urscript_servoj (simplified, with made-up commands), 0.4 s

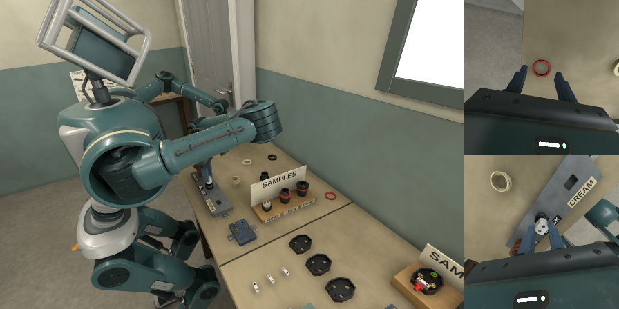R joints 102 12 -108 123 -89 71 -31, 277 -2 78, 0 -1 -100, -64 -77 0, 25. L joints 100 50 -119 100 -87 68 -135, 463 265 33, 0 0 -100, -5 -100 0, 54. Torso joints 332. Base. Camera 103 -684 598, 33 79 -53, 90 -43 -8
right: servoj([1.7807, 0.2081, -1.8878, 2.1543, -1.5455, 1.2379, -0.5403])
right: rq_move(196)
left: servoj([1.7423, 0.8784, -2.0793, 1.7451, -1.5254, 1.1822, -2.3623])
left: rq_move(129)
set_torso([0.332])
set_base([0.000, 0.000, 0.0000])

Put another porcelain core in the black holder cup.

right: servoj([1.7625, 0.1982, -1.9067, 2.1462, -1.5719, 1.2264, -0.5334])
right: rq_move(210)
set_base([0.000, 0.000, -0.0001])
